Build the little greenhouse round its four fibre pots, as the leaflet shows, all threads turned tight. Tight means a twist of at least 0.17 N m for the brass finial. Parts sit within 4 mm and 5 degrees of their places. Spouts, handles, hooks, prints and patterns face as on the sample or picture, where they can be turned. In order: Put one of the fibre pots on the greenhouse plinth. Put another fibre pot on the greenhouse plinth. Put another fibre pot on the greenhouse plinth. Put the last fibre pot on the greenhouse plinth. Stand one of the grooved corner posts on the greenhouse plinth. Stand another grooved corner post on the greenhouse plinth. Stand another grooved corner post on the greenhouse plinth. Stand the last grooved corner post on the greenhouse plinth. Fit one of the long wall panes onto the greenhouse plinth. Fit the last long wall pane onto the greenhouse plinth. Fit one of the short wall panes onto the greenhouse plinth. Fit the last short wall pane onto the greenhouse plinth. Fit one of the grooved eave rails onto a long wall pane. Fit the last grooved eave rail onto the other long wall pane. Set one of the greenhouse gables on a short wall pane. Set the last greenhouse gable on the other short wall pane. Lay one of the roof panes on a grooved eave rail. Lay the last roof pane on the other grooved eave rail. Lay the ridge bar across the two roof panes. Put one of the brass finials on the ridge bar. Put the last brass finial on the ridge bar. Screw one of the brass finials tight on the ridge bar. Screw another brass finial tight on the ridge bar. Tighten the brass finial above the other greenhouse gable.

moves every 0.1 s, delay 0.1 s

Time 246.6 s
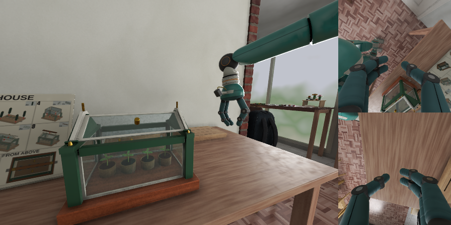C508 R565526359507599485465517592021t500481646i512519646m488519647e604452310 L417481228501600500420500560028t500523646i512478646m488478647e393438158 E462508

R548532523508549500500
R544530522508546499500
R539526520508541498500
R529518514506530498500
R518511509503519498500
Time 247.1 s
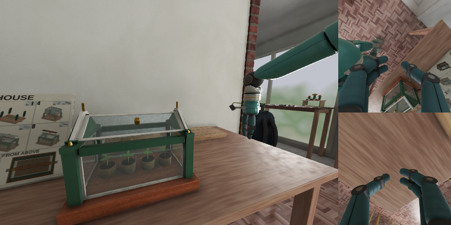C508 R590543372500600498550502586021t500481646i512519646m488519647e610456307 L417481228501600500420500560028t500523646i512478646m488478647e393438158 E462508

R508506504501509499500
hold
hold
hold
B501500502
B502499508
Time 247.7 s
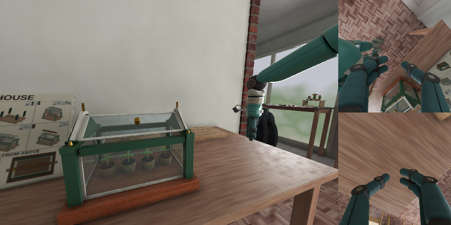C508 R592544373500600499557501582021t500481646i512519646m488519647e610456307 L417481228501600500420500560028t500523646i512478646m488478647e393438158 E462508

B504498517
B506497527
B508496536
B511496544
B513495551
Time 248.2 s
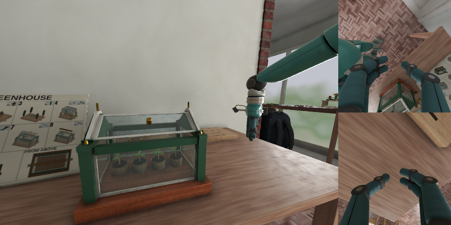C508 R592544373500600499557501582021t500481646i512519646m488519647e607456310 L417481228501600500420500560028t500523646i512478646m488478647e394438157 E462508

B514494558
B515494564
B516494569
B517493574
B518493576
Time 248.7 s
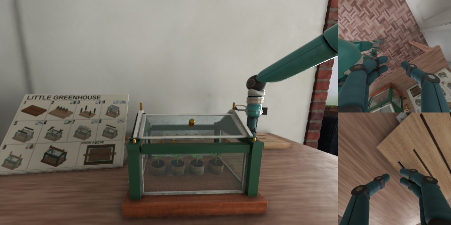C508 R592544373500600499557501582021t500481646i512519646m488519647e606456311 L417481228501600501420500560028t500523646i512478646m488478647e395438156 E462508

B519492579
B519492580
B519493580
B519493579
B519493577
